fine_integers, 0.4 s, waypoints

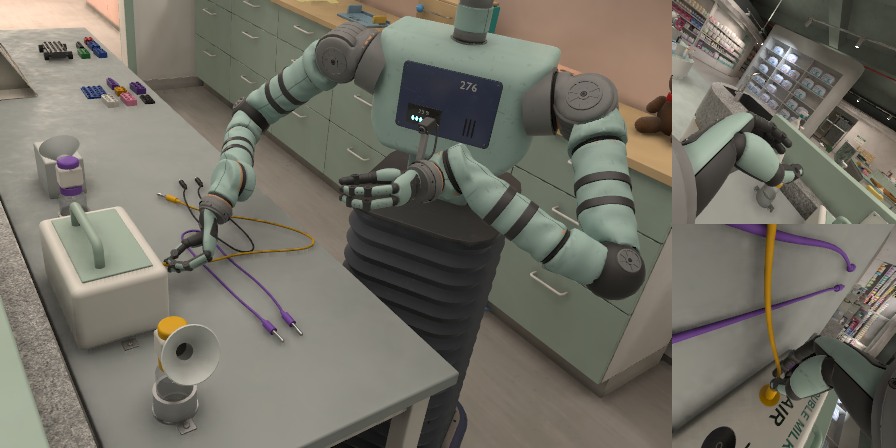R 437 -364 46, 73 -57 -39, 48 82 -31, 0, tips 13 34 104, 18 48 106, 3 40 100. L 446 -34 314, 45 -89 -8, -89 -44 -6, 26, tips 13 -20 104, 18 -58 105, 3 -59 105. Base. Camera 1175 250 708, -80 -32 -51, -43 90 11
43671,-36424,4576,3277,20006,-6483,0,1319,3402,10386,1785,4795,10566,342,3953,9964,44561,-3382,31421,15991,-10561,15307,2559,1259,-2024,10435,1752,-5833,10513,347,-5853,10494,0,0,0

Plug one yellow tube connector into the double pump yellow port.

45130,-37451,4503,3273,19998,-6513,0,1106,3563,10395,1729,4523,10522,349,3901,9932,44560,-3418,31401,15988,-10566,15315,2601,1245,-1962,10395,1746,-5809,10521,352,-5867,10476,8,-9,0
